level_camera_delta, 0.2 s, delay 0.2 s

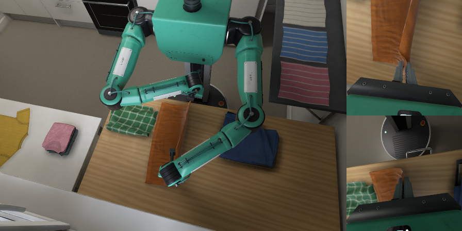R 0 1056 610, -7 99 16, 97 10 -22, 3. L -102 1055 202, -6 98 19, 97 10 -22, 8. Base. Camera 1984, -9 90 43, 100 9 0

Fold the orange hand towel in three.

R485499502500500500497 L486499502500500500501 B499515499
